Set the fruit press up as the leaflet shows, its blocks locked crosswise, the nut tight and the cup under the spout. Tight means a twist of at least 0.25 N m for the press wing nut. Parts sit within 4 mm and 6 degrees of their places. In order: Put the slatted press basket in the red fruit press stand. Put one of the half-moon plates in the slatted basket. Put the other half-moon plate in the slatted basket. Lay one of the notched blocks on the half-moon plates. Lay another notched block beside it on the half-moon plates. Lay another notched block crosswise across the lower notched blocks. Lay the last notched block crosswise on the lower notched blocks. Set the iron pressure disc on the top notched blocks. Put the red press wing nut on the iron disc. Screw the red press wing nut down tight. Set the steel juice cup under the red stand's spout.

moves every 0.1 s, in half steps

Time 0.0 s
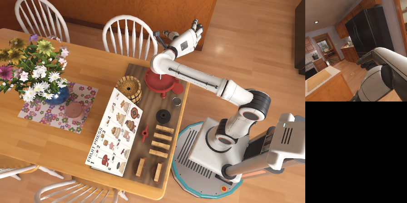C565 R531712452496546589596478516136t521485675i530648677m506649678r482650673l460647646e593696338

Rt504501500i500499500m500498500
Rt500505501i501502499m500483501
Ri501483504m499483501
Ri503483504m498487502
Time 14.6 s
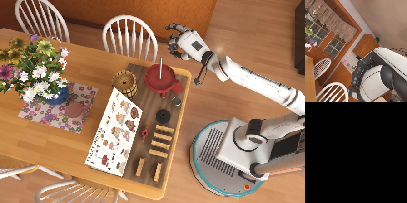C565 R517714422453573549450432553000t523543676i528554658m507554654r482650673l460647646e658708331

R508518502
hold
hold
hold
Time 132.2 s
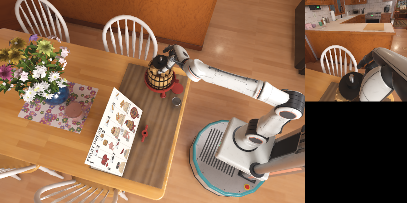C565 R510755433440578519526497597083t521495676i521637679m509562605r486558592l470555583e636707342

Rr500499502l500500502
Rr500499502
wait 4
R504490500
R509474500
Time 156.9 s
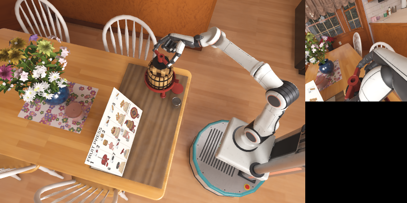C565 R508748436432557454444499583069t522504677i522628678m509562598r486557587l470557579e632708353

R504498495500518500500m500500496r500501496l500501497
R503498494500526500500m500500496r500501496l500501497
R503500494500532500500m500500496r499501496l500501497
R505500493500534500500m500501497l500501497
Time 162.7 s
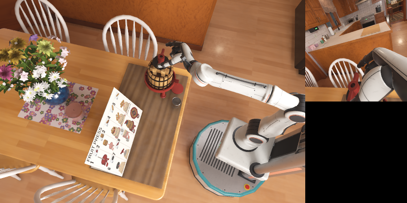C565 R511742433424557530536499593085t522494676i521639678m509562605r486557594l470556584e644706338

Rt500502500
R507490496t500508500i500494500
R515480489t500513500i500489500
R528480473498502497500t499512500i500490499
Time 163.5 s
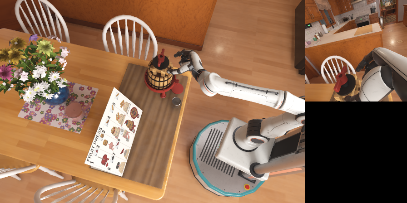C565 R524745419430564532541500591057t522513677i521621678m509562605r486557594l470556584e655708334

R536574441494506490500t500501500i500497500m500501500r500500499l500500501
R530582447494504490500t500504500i500495500m500500501
R526584451494504490500t500506500i500492500m500500501l501500500
R522588453495504491500t500499500i500499500r500500501l501500500
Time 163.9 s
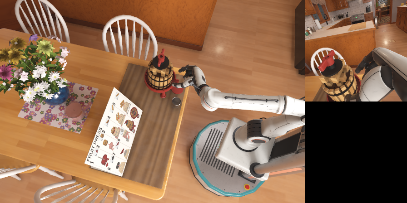C565 R531763407436569533545499589044t522521677i522610678m509562606r486557593l470556585e660708335

R521592456495504491500t499500500
R519592460495504491500
R515594462495504491500
R515596464494504494500
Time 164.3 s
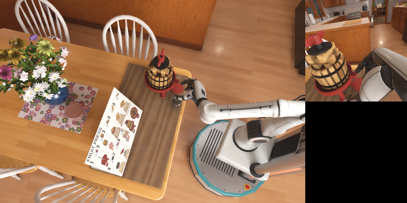C565 R534781399440573534548499588048t521519677i521614678m509562605r486557594l470556585e658708337

R512596468494504494500
R508592473496502493500
R503584480496502493500
R501568490
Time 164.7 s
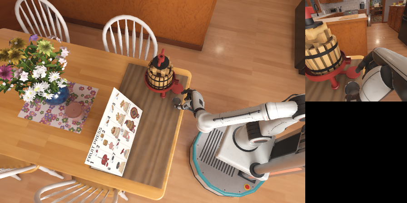C565 R536803393445576534551498586048t521519677i521614678m509562605r486557594l470556585e649707338

R496546497
R498524501
R500508500
hold
hold
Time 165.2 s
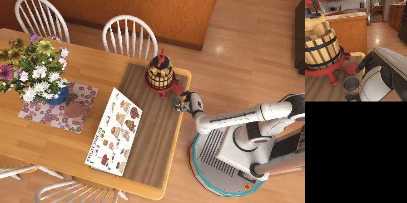C565 R536808393445576533550499586048t521519677i521614678m509562605r486557594l470556585e645706339

R496514505499500498500
R490532508
R489540509
R490536508
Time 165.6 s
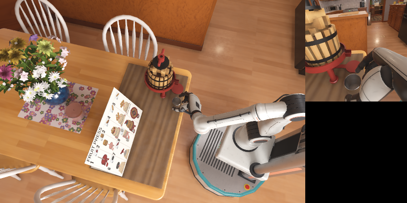C565 R534812394445577533550499586048t521519677i521614678m509562605r486557594l470556585e639706339

R495520503
hold
hold
R503500501
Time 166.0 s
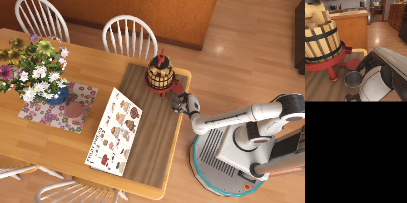C565 R533816394445577533550499586048t521519677i521614678m509562605r486557594l470556585e636707339

Rt501503500i500497500
Rt501509500i500492500
Rt500512500i500488500
Rt500511500i500488500
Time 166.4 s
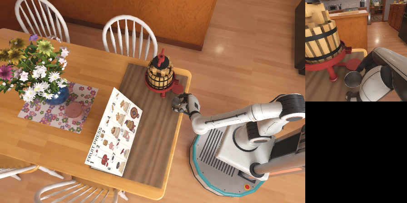C565 R533816394445577533550499586033t521528677i521605678m509562605r486557594l470556585e636707339

Rt500510500i500488500
Rt500499500i500499500
Rt501503499i501496499m500500498r500500498l500500498
Rt501507498i501493498m500499495r500500496l500500496
R501496502t501509498i501492498r500500496l501500496
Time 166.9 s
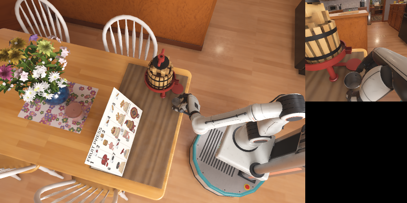C565 R533816394445577533550499586031t522530677i522602678m509561603r486557592l470556583e636707339

R501484502t500511498i500490498m500500495r500500496l501501496
R506470503m500500495r500500496l501501496
R521456513r500500496
R541450528m500500496r500501496l500501497
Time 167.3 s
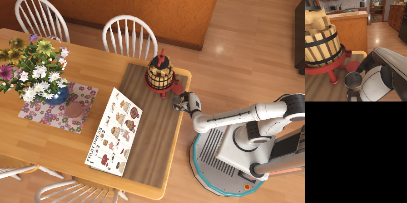C565 R534812395445577533550499586030t521530676i521602678m509561597r486557587l471557578e642706339

R559458548i502490499m500500496r499501496l500501497
R566472564
R558494575m500501496r499501497l500501497
R546512579
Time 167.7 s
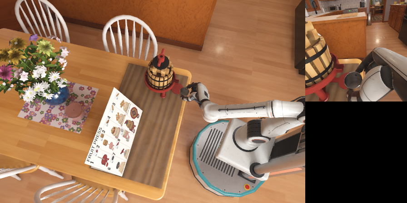C565 R546804406445577532550500587029t521530676i522602678m509561593r486558583l470558575e657708335

R520530573
R495536560503502501500m500502498r500502498l500501498
R478530539
R476518518
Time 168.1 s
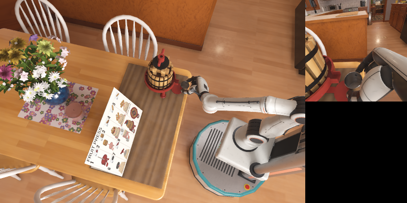C565 R549811421444577531549500587031t521530676i522602678m509563589r486559580l469559573e648707336

R484510504r500502499
hold
hold
R500498500
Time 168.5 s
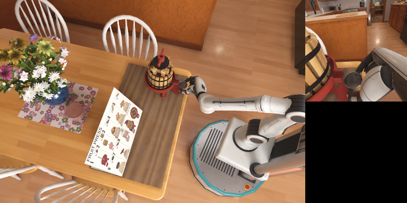C565 R546813422445577533550499587031t521530676i522602678m509564589r486561579l469559572e645706337

hold
hold
hold
R498498501
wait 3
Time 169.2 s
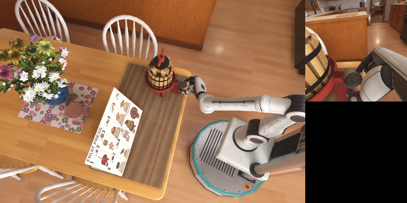C565 R545813422445577533550499587031t521530676i522602678m509564589r486561579l469559572e645706337

R492502502502500499500
R481504506504500500500
R474504507
R474502507t502510499
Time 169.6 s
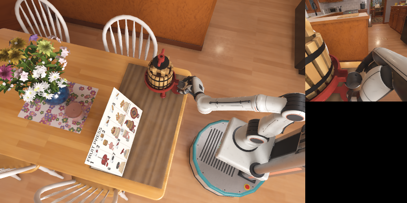C565 R542813423445576534550497587031t521530676i522602678m509564589r486561579l469559572e640706339

R481504506
R489508504
R497506502500500500500
hold
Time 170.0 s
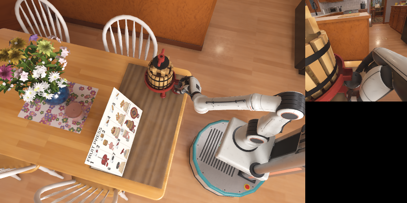C565 R538815424445576534550497586031t522530677i522602678m509564589r486561579l469559572e636707341

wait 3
Rt500505499i500495499
Rt499500500i500499500
Rt500499500i500501500
Rt500498500i500502500
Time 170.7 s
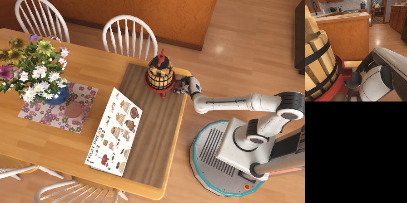C565 R539815424445576534550497586033t522529677i521603678m509564589r486561579l469559572e636707341

Rt500498500i500502500
Rt500497500i500503500
Rt500493500i500508500m500498506r500498505l501498505
Rt500489500i500511500m500497510l500498504
